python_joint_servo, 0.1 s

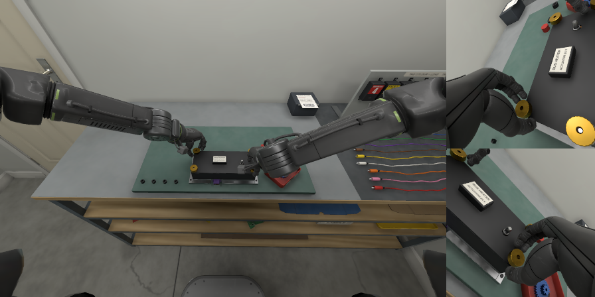R joints 114 32 -133 129 43 -60 110, 454 -101 91, 0 0 -100, 100 8 0, 32, tips 13 17 104, 20 62 105, 5 62 106, -8 35 55, -18 33 50. L joints 115 32 -140 107 66 -20 53, 530 96 89, -1 0 -100, -77 64 0, 32, tips 13 -17 104, 20 -61 105, 5 -62 105, -8 -34 55, -18 -33 49. Torso joints 740. Base. Head 0 49. Camera 132 -1 558, 66 0 -75, 0 -100 0
right.servo_j([1.981, 0.561, -2.328, 2.252, 0.757, -1.046, 1.921])
right.gripper.move(0.032)
right.move_thumb(0.013, 0.017, 0.104)
right.move_index(0.020, 0.062, 0.105)
right.move_middle(0.005, 0.062, 0.106)
right.move_ring(-0.008, 0.035, 0.055)
right.move_little(-0.018, 0.033, 0.050)
left.servo_j([2.010, 0.556, -2.440, 1.867, 1.148, -0.349, 0.928])
left.gripper.move(0.032)
left.move_thumb(0.013, -0.017, 0.104)
left.move_index(0.020, -0.061, 0.105)
left.move_middle(0.005, -0.062, 0.105)
left.move_ring(-0.008, -0.034, 0.055)
left.move_little(-0.018, -0.033, 0.049)
torso.move(0.740)
base.move(0.000, 0.000, 0.000)
head.move(0.001, 0.850)

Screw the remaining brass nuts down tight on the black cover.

right.servo_j([1.952, 0.686, -2.310, 2.244, 0.713, -0.862, 1.593])
right.move_ring(-0.008, 0.034, 0.055)
left.servo_j([1.886, 0.622, -2.244, 1.929, 0.918, -0.681, 1.281])
left.move_thumb(0.013, -0.016, 0.104)
left.move_little(-0.018, -0.033, 0.050)
base.move(0.000, 0.000, -0.001)
head.move(0.000, 0.850)
